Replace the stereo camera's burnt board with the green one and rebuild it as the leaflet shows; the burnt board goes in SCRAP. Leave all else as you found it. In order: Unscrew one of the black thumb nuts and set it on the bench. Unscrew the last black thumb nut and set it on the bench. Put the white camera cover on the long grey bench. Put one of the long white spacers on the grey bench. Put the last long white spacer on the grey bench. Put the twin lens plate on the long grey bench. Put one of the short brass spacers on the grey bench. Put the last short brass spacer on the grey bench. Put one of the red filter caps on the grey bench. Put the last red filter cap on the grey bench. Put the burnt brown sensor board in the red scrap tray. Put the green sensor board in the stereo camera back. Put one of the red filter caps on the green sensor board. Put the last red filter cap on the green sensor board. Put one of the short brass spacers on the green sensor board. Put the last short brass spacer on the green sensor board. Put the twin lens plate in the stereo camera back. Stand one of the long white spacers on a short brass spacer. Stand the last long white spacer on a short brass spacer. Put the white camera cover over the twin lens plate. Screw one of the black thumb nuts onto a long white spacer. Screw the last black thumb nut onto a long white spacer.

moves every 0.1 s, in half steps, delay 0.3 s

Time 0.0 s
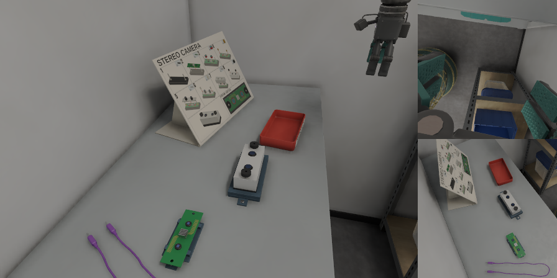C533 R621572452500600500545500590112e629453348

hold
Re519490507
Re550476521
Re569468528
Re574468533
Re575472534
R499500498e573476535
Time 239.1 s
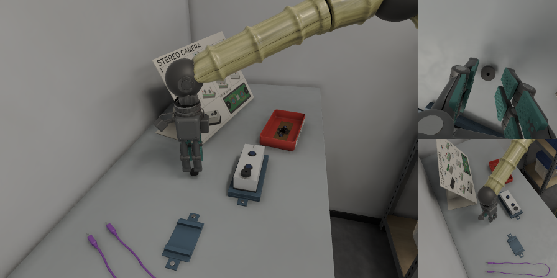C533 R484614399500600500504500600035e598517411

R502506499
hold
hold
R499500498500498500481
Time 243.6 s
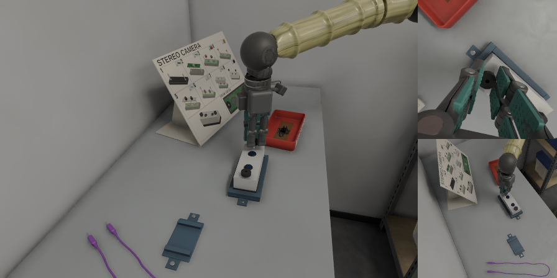C533 R527602410500600500514500401020e640525449

hold
hold
R501500497503542501500
R501500497501586502500e499484494
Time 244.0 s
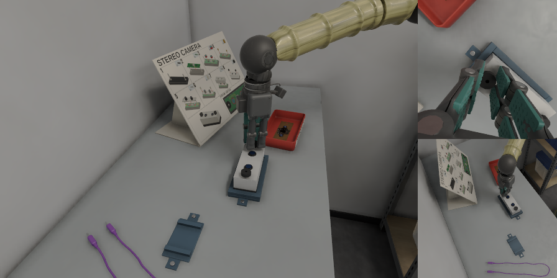C533 R527603410500600500514500401020e640526449

R501500497500600500500
R499500498500602500500e497480490
R499500498500602500500
R499500498500602500500e498478489
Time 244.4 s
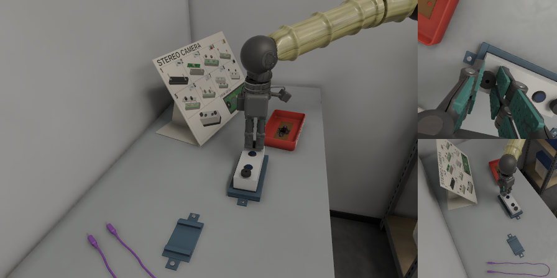C533 R527603410500600500463500407020e640523447

R499500498501602502500
R499500498501602502500e498478489
R499500498500602500500
R499500498498602501500e497476488
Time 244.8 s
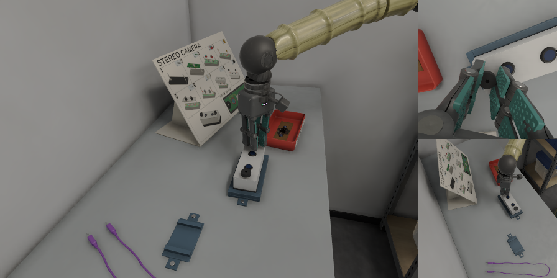C533 R527603410500600500408500460020e639517445

R499500498501602502500
R501502497501604502500e497470483
R501502497501606502500
R499502498500606500500e495470480
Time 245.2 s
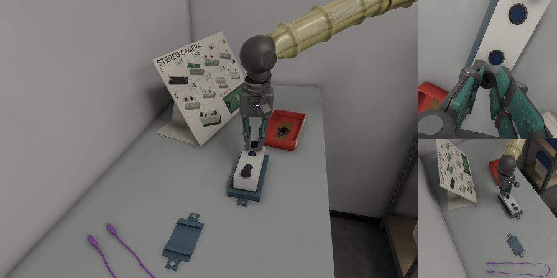C533 R527604410500600500407500536020e638512442

R499502498500608500500
R499502498501608502500e494466475
R499502498501606502500
R499502498498606501500e492464472
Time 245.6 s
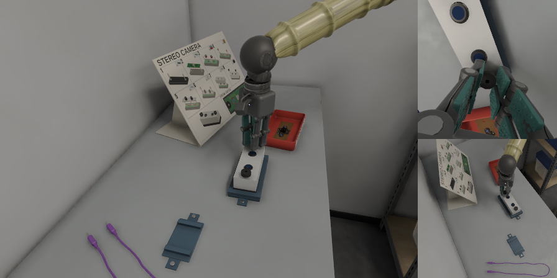C533 R527604410500600500462500593020e637504437

R499502498500608500500e490464468
R501502497500608500500
R501502497500606500500e488460461
R501502497500606500500
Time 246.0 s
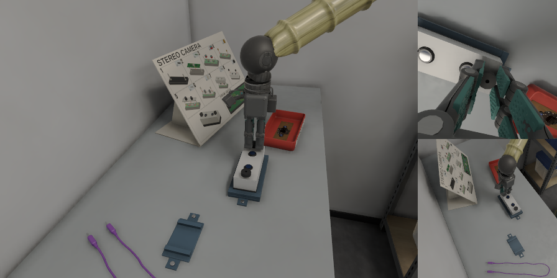C533 R527604410500600500542500591020e635496431

R499502498500606500500e484462454
R498502497500606500500
R498502497501608502500e480460447
R500502496501608502500
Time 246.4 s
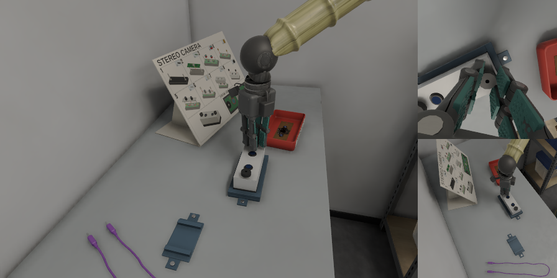C533 R527604410500600500595500532020e632488421

R501502497500606500500e477464439
R501502497500606500500
R501502497500606500500e472470431
R500502496500608500500e472474431
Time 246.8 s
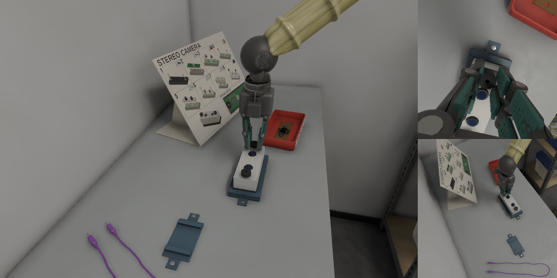C533 R527604410500600500588500453020e628479409

R500502496500608500500
R500502496500606500500e466478420
R500502496502594499500e456482400
R501502497501572497500e442486374
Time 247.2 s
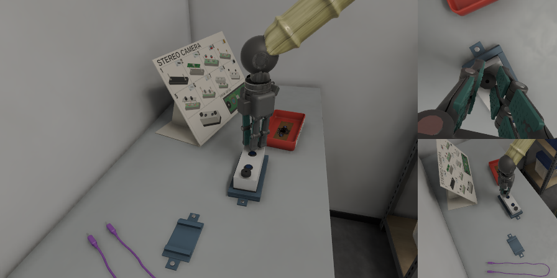C533 R527604410499600500526500403020e622473393

R501502497501558497500e434498357
R501502497502554499500e433512351
R501502497502540499500e446520381
R498500497503518498500
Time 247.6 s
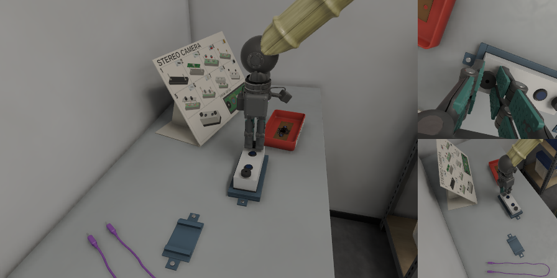C533 R527604410500600499467499406020e611470369

hold
hold
R502502499
R501502497500476500515
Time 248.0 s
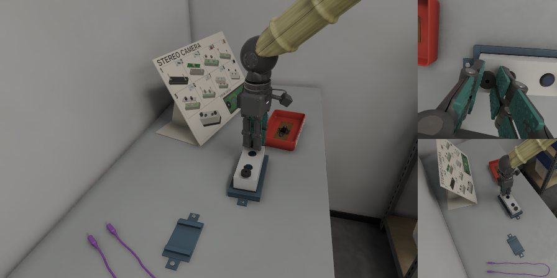C533 R526604410500600501450500414020e605472354

R501502497500432500500
R502500499500402500500
R501498502500394500500e534490575
R500498500500394500500
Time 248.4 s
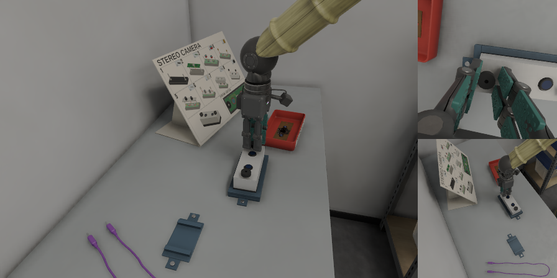C533 R527604409500600500471500404035e607471358

R499498498500394500500e534498580
R499498498502394499500
R500500500500394500500e532508579
R500500500499394498500
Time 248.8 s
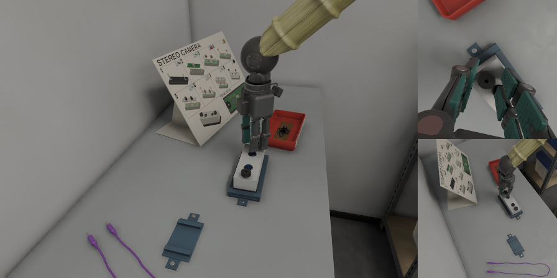C533 R527604409500600500550501413035e614470375

R501500502499394498500e532518579
R500500500500394500500
R499500498500396500500e531524575
R499498498500396500500
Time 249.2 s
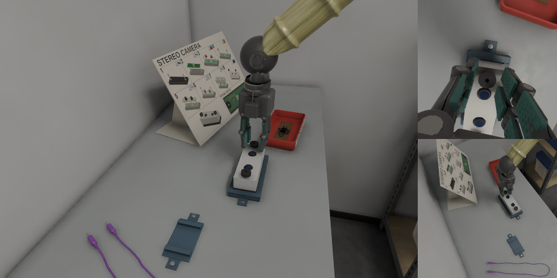C533 R527604410500600500597500477035e621472391

R500500500500394500500
R500500500500394500500e525536569
R501500497499394498500
R500500500499394498500
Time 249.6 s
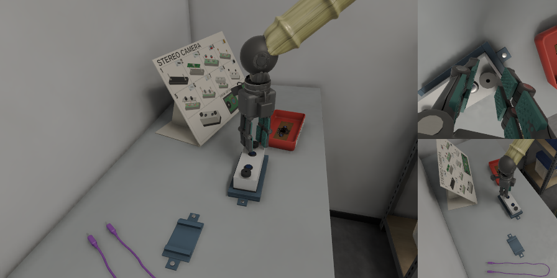C533 R527604410500600501584500555035e627478407

R500500500500394500500e521540558
R501500497500394500500
R500500500500394500500e517544551
R500500500500394500500
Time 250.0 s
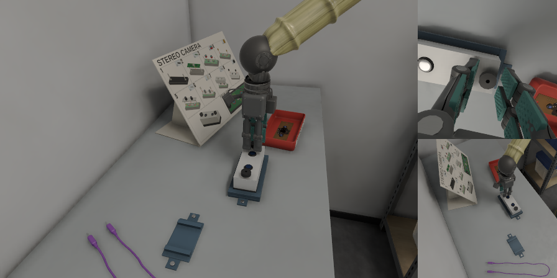C533 R527604409500600500517500598035e632487420

R500500500500394500500
R499500498500396500500e511540538
R499500498500396500500
R500500500500394500500e510540532
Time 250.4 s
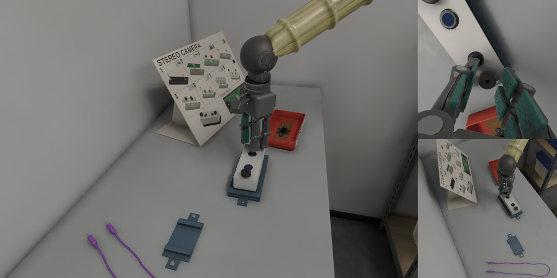C533 R527604410500600500440500580035e635495430

R502500499502394499500
R502500499502394499500e507538526
R499500498500394500500
R500500500499394498500
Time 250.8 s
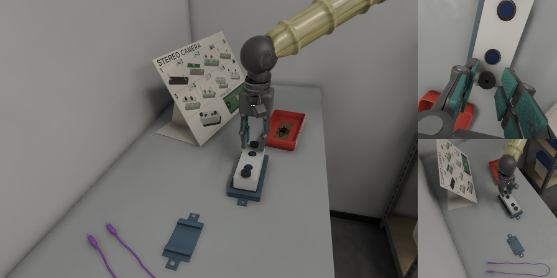C533 R527603410500600501401500513035e637504437

R500500500499394498500e506534522
R499500498500394500500
R500502500500396500500e503530517
R500500500500398500500
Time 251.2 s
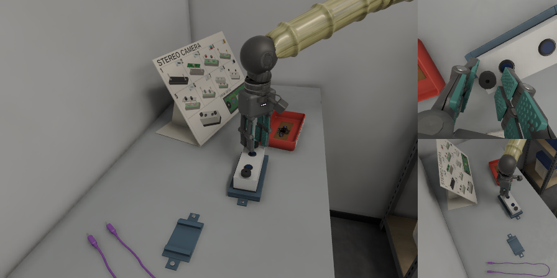C533 R527603410500600500423500437035e638511442

R502500499500400500500e504528514
R501500497500414500482
R500500500500450500500
R500498500500496500500
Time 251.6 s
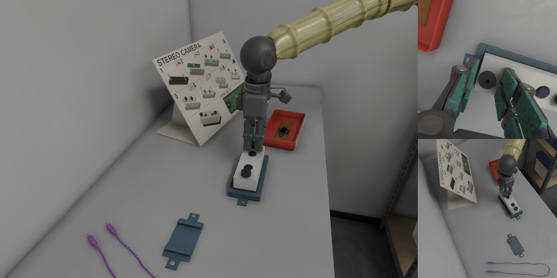C533 R527604410500600500490500400035e639517445

R499498498500550500500e498492497
R499498498500588500500
R499498498500602500495e497474488
R501498497500602500500
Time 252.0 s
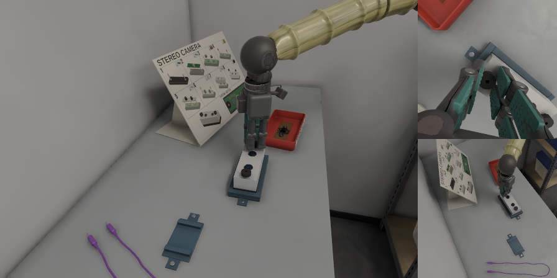C533 R527604410500600500495500400020e639518445

R501500497500602500500e498472485
R499500498501602502500
R499500498501604502500e496472481
R499500498500606500500
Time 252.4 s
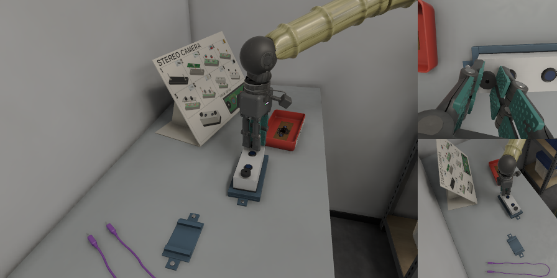C533 R527604410500600500427500432020e638512442

R501500497500606500500e494468478
R501500497501606502500
R501500497501608502500
R501500497500608500500e491464470
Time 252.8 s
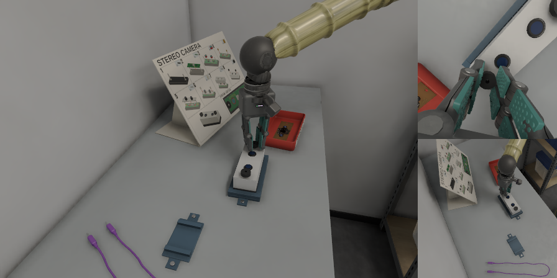C533 R527604410500600500400500506020e637505438

R499500498500606500500
R499500498500606500500e488462465
R499500498501606502500
R501500497500606500500e486460457
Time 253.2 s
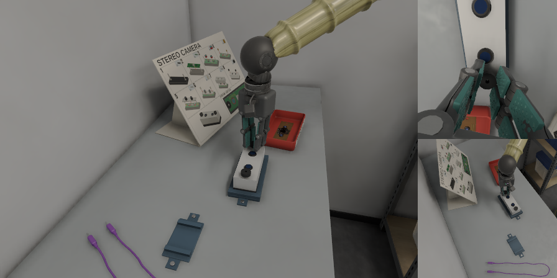C533 R527604410500600500436500577020e635497431

R501500497500608500500
R501500497500608500500e482460450
R498500497500606500500
R498500497500606500500e477464444
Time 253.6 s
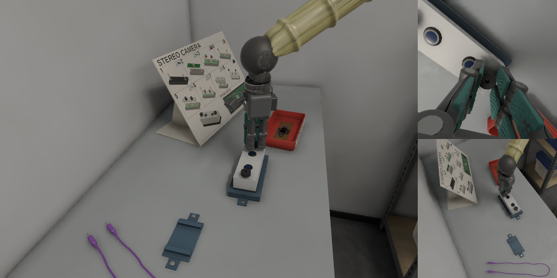C533 R527604410500600500512500599020e632488422

R500500496500606500500
R501500497500606500500e475466436
R501500497500608500500
R501500497500608500500e472472431
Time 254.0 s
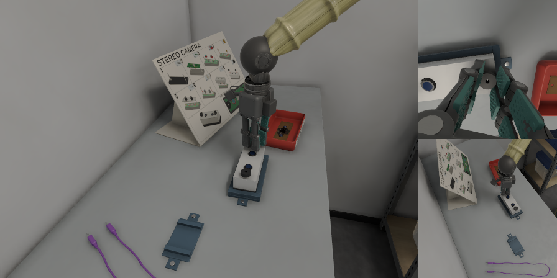C533 R527604410500600500581500559020e628480409

R498500497500606500500
R500500496500606500500e469478425
R500500496502606499500
R501500497502606499500e467486422
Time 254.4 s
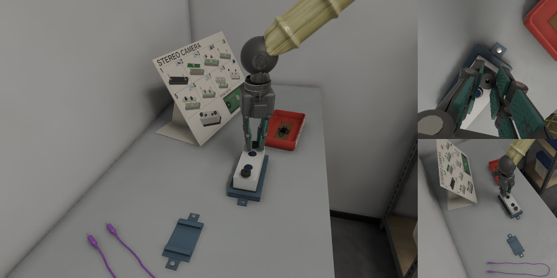C533 R527604410500600500598500481020e622473394

R500500496500606500500
R501500497500608500500
R501500497500608500500e463502420
R499500498502606499500
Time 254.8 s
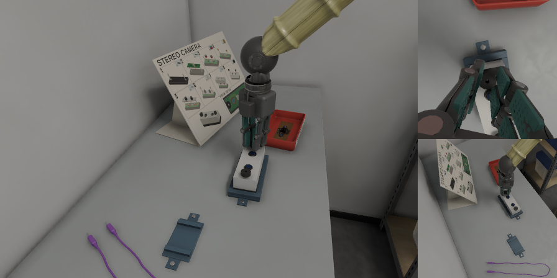C533 R527604410500600500554500416020e615470378

R499500498502602499500e465510427
R501500497500596500500e465514427
R501500497500562500500
R498500497502524499500
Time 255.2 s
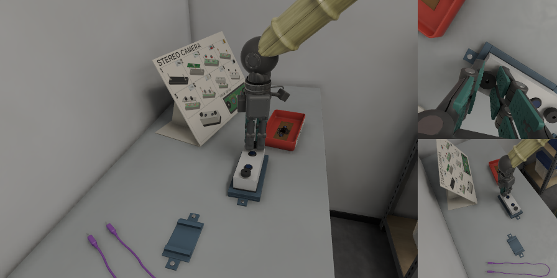C533 R527604410500600500476500403020e608471361

R499500498
hold
hold
R501500497499452498515
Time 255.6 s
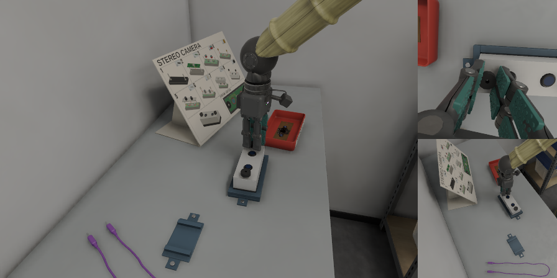C533 R526604410500600501449500414020e604473354

R501502497499408498500
R502500499500394500500
R500498500500392500500e535490577
R500498500500392500500
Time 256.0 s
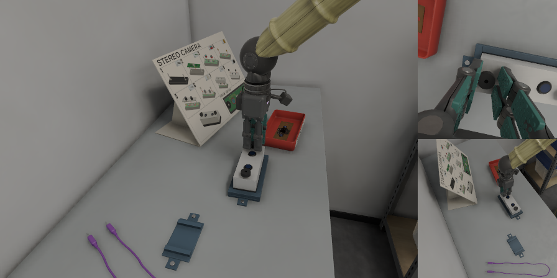C533 R526604409500600500481500402035e607471360

R501500502500394500500e535500581
R500500500500394500500
R499498498500394500500
R499498498500394500500e533514578
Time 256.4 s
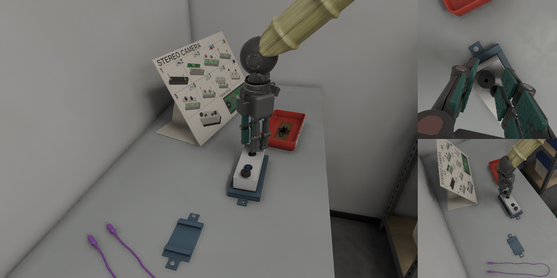C533 R527604409500600501559500419035e615470377

R500500500500394500500
R501500502499396498500e530524576
R502500499499396498500
R499500498500394500500e527530572
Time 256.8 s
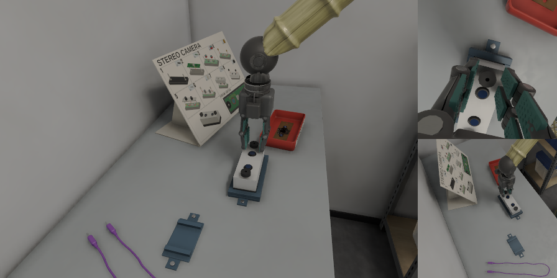C533 R527604409500600501599500487035e622473393

R499500498500394500500
R500500500500394500500e525536564
R500500500500394500500
R500500500500394500500e522540559
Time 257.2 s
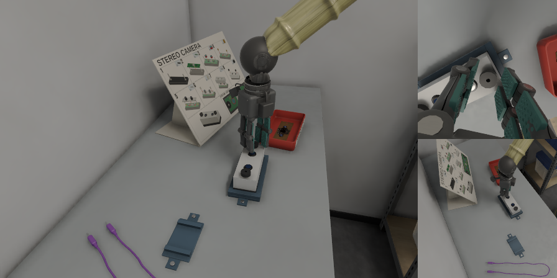C533 R527604409500600501578500563035e627479409

R500500500500394500500
R500500500500394500500e517542551
R501500497500394500500
R502500499500394500500e514542543
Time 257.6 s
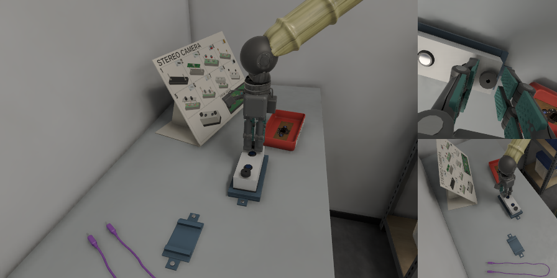C533 R527604410500600500507500600035e632488422

R500500500502396499500
R499500498502396499500e510542536
R499500498499394498500
R500500500499394498500
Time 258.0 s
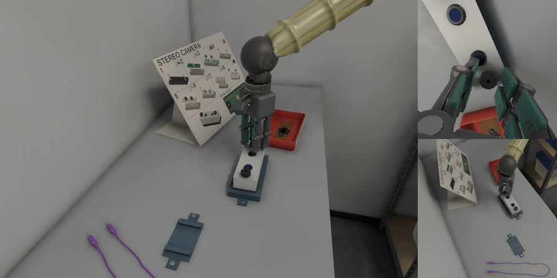C533 R527604410500600501433499574035e635496431

R500500500500394500500e508536528
R501498497500394500500
R502500499500394500500e507534524
R500500500500394500500
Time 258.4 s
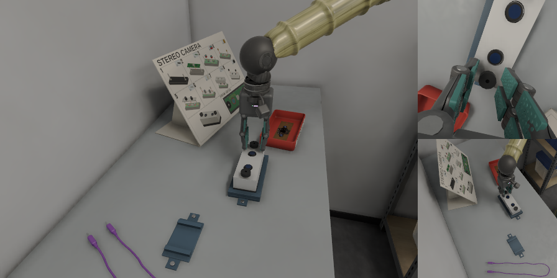C533 R527604410500600500400500502035e637505438

R500500500500394500500e505534520
R499500498500396500500
R500502500502398499500e502530515
R500500500502398499500
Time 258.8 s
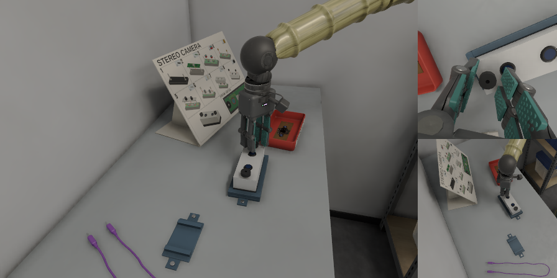C533 R527604410500600500429500429035e639512442

R501500497500400500482e503526512
R499500498500430500500
R500500500500472500500
R499498498500526500500
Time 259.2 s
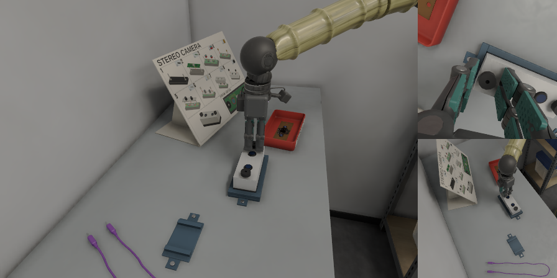C533 R527604409500600501499501400033e639518445

R501498497500574500500e498484492
R501498497500596500493
R499500498498602501504e497476488
R499498498498602501500
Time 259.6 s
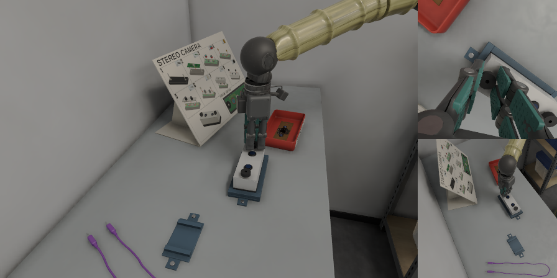C533 R527604410500600501486501401021e639517445

R501498497500602500500e498472485
R501498497500602500500
R501500497500604500500e496470481
R499498498500606500500
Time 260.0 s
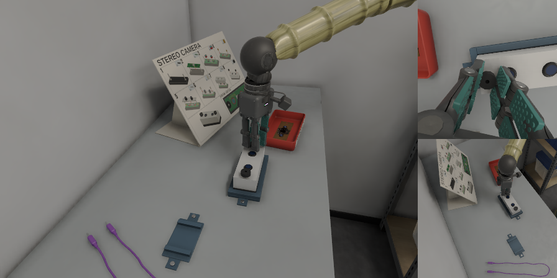C533 R527604410500600500420500440021e638511442

R499500498500608500500e493466476
R499500498501608502500
R501500497501606502500e492464472
R501500497500606500500
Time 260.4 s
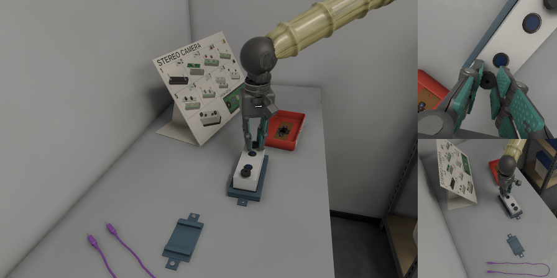C533 R527604410500600500401500516021e637504437

R501500497500606500500e489462467
R501500497500608500500
R499500498500608500500e487460459
R499500498500606500500
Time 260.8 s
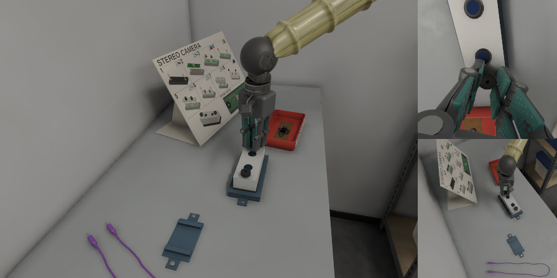C533 R527604410500600500444500583020e635496430

R499500498500606500500e483460452
R501500497500608500500
R501500497500608500500e480460444
R500500496500606500500
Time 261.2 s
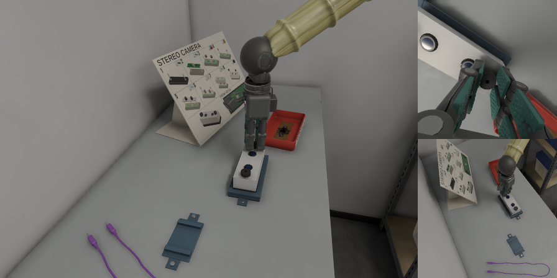C533 R527604410500600500522500598020e632487421

R498500497500606500500e476466437
R498500497500606500500
R501500497500606500500e472470431
R501500497502606499500
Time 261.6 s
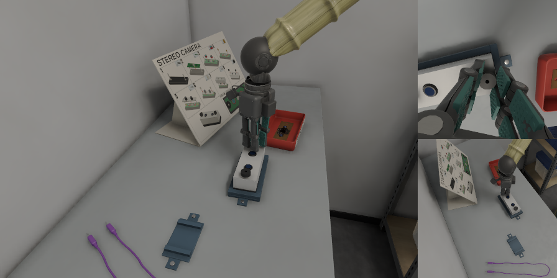C533 R527604410500600500586500550020e627479408

R501500497502606499500e469476425
R500500496500608500500
R501500497500608500500
R499500498500606500500e467490422
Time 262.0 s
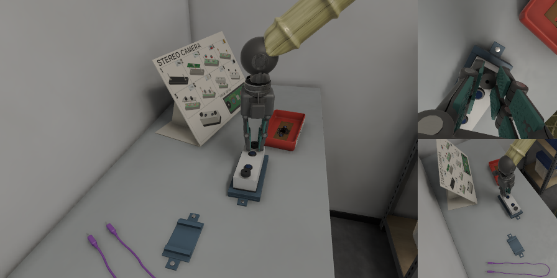C533 R527604410500600500596500472020e621473392

R498500497500606500500
R501500497500606500500e465498423
R501500497502606499500
R501500497501604497500e465508423
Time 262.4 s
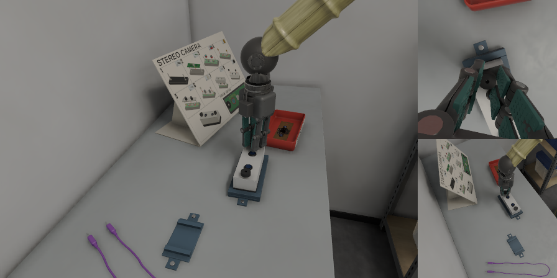C533 R527605410499600500545500411020e614470376

R501500497499600498500
R501500497500582500500
R499498498502544499500e479510454
hold
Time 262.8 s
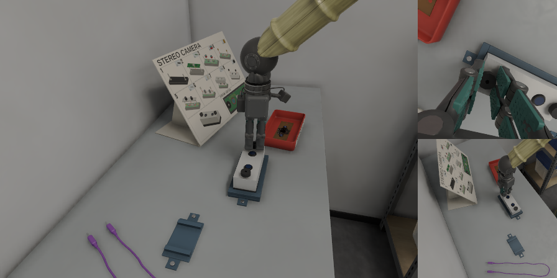C533 R527605410500600500468500405020e607472360

R501500497500500500500
hold
hold
hold
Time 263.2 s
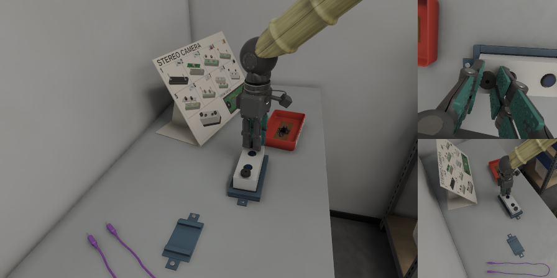C533 R526604410500600501449500414020e604473354

R499500498500500500500
hold
hold
hold
